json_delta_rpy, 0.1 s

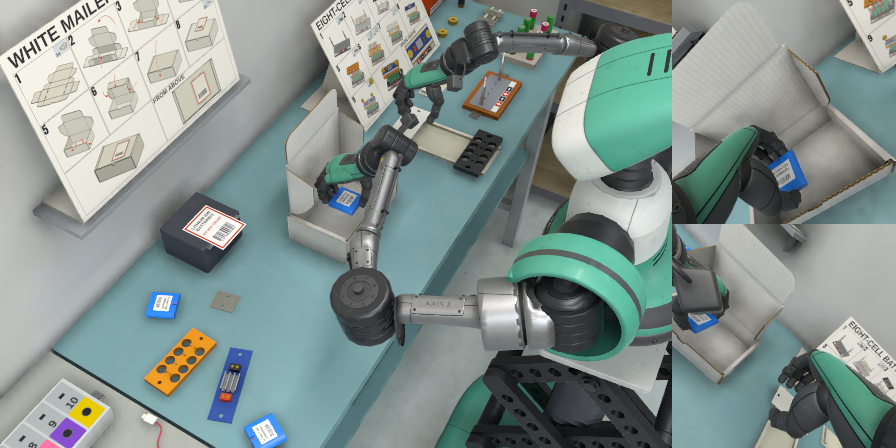R 478 -217 1013, -1 0 -100, 99 13 -1, 37, tips 15 21 124, 21 72 125, 4 73 125, -13 73 121, -27 75 109. L 526 -6 938, -1 0 -100, -100 0 1, 49, tips 14 -14 125, 21 -78 126, 4 -78 125, -12 -78 122, -28 -74 110. Base. Camera 10 925 2062, 33 -57 -75, -87 -50 -1

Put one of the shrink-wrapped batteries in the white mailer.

{"right": {"grip": 0.39}, "left": {"position": {"x": 1.9, "y": 2.5, "z": -6.8}, "rotation": {"roll": 0.0, "pitch": 0.0, "yaw": 0.2}, "grip": 0.35}}
